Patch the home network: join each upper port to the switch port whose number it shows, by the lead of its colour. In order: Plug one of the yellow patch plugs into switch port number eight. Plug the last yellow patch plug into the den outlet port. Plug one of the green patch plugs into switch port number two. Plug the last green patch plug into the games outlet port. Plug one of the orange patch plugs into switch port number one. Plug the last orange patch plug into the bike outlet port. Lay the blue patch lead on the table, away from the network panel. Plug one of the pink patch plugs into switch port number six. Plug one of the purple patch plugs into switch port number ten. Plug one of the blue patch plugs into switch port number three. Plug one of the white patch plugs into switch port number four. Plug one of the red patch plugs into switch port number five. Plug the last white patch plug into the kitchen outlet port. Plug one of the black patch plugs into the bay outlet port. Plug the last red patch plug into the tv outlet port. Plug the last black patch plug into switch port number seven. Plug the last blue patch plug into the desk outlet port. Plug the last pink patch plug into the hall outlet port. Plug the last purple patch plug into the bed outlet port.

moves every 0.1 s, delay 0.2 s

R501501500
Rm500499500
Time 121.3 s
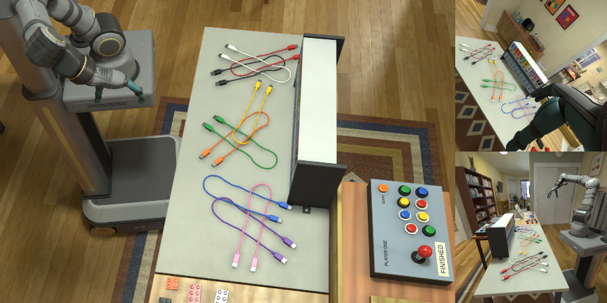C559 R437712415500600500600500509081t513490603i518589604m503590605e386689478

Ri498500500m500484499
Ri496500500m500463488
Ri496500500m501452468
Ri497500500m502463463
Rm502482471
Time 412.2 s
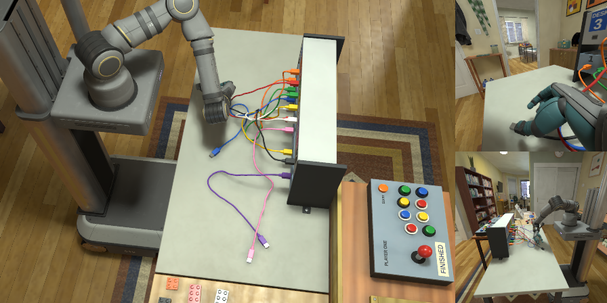C559 R492799493457565562582500557017t512519604i513560606m505536562e472720500

hold
R501511500t500503500i500496500e500496499
R500520502t500504500i500494499e503499495
R498529504t500501500i500497500e505504493
R498532505500500499500t500502500i500496499e504510497
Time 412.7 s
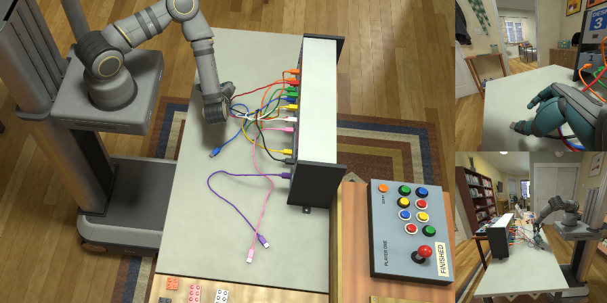C559 R492801493457565562582500557013t513521604i513557606m505536562e473720499

R498529505t500501500i500501500
R498522504t500501500
R499514502
hold
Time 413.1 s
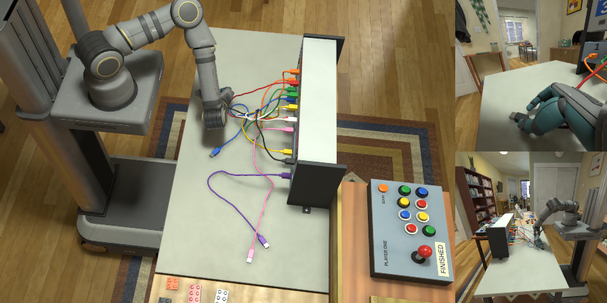C559 R491810495457566562582499557011t513522604i513556605m505537562e475724497

R501504500
Rt500502500i500498500
Rt500504500i500496500
Ri500496500
Rt499504500i500495500
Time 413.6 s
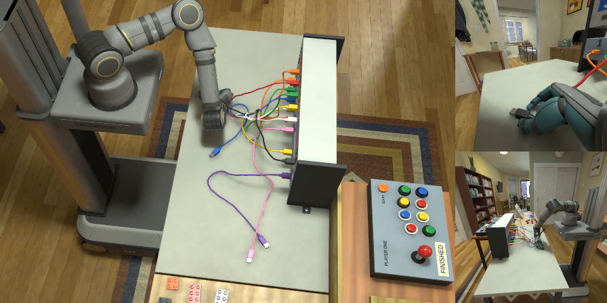C559 R490812496457566562582499557010t513523604i513555605m505537562e475725497

Rt499504500i500495500
Rt499504500i500495500
Rt499501500i500498500
Rt500505498i501495498m500500499
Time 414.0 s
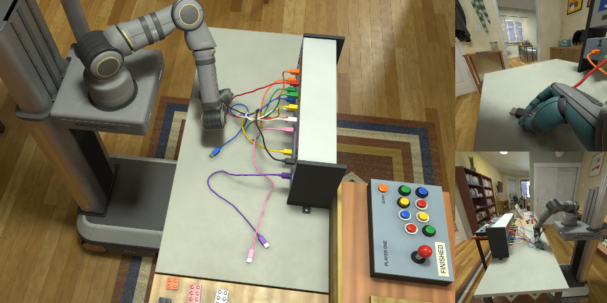C559 R490811496457566562582499557005t514526605i513551606m505537562e475725497

Rt500509497i502491497m500500497
Rt500510497
R502500499t500506498i501495498m500500497
R502494499t499504499i500497499m500500497
R502487499
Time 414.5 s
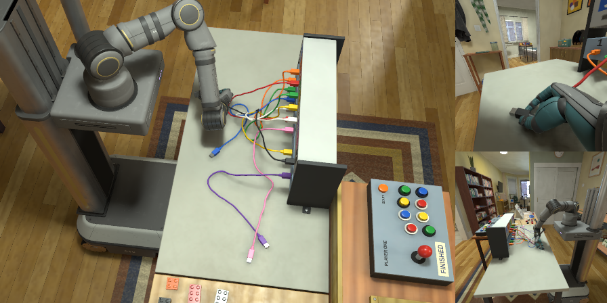C559 R490812496457566562582499557004t514527604i514550605m505537560e475725497

R501481499t500504499i500496499m500500497
R501481499
R501486499
R501493499
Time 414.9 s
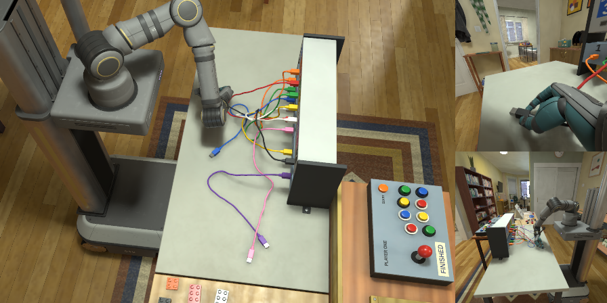C559 R490806496457566562582499557005t513527604i513551605m505537556e474721497

hold
hold
hold
R501499493501498501500t501505499
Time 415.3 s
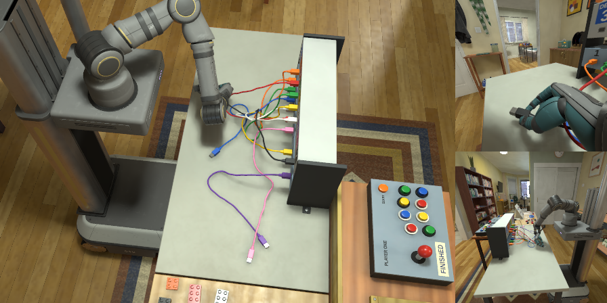C559 R490804496457566562582499557004t513527604i513551605m505537556e473719498

R501497485502497502500i501495498e505491486
R502492469503494503500t501506498i501494498e512487467
R502488455505492504500m500500499e516483449
R502484445506489506500e515483438
R501482439507489506500e511485433
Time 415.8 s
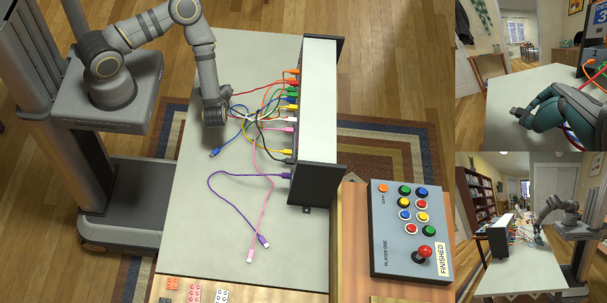C559 R490802490453564562580500560004t514527604i513550605m505537556e477717489

R502481437507489507500e506487432
R504481437507492507500t500506499e500489432
R508481437508500508500e494490430
R513481437509510508500e487490429
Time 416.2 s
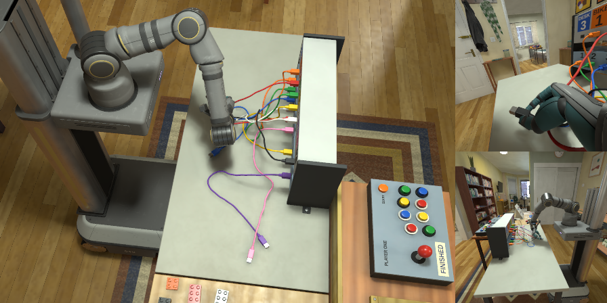C559 R490796472442555560572500569004t514527604i513551605m505537555e480715467

R518480438510519509500e480491428
R521480440511526508500e475491433
R523481446510530507500e475491446
R523482454508532505500e477486463
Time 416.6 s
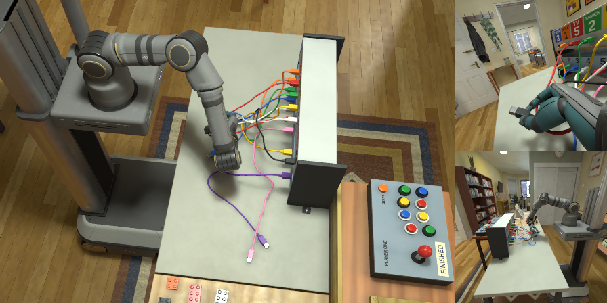C559 R493789453445543571579500561004t513527604i513551605m505537555e475714444

R522485467504533502500
R521488478501534500500
R520490486498535499500
R520491490496535500500
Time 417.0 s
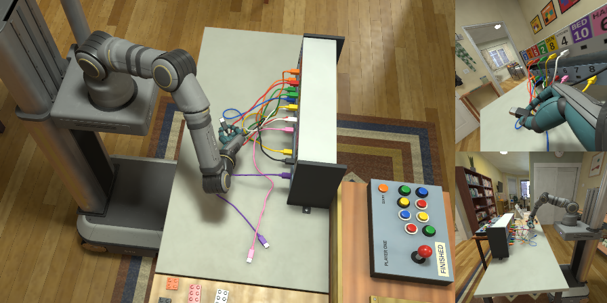C559 R501782440471535589595500531004t513527604i513551605m505537555e469711434

R520491492496534500500
R520491493495534500500
R520491493495534501500
R520491494495534501500
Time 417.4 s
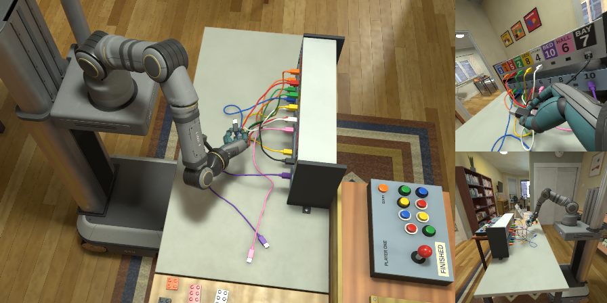C559 R508779437507538592600500493004t513527604i513551605m505537555e465701437

R519491494495535502500
R519492495495535502500
R518494496495534504500
R516496498494534505500
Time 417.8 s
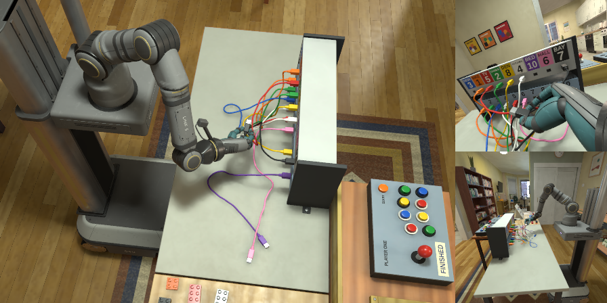C559 R515776434540543581590499456004t513527604i513551605m505537555e461690443

R514499499494533506500
R513501500493533507500t500507498i501493498
R513502501494533509500t500508498i501492498m500501499
R513502501494534510500t500509497i501491497
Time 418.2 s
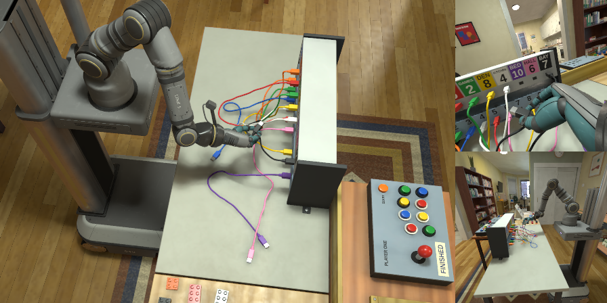C559 R521774433564550558568499427004t513527604i513551605m505537555e457683452

R513502501495534510500t501511497i502489497m500501498e487486540
R514502501496534510500t501512496i502488496e491490542
R514502501497534510500t501513496i502487495
R515502502498533510500
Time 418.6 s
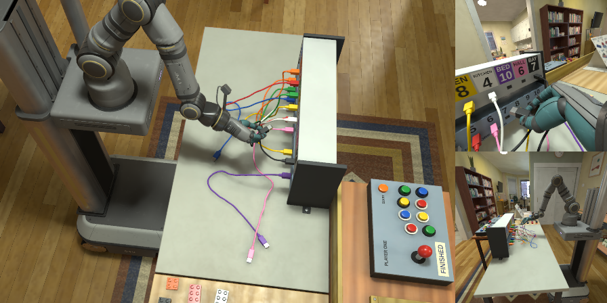C559 R525775432574561529537499407004t513528604i513550605m505538554e455680464

R516505503500531510500
R518510504501527509500
R518518506501520506500
R518526507500513504500
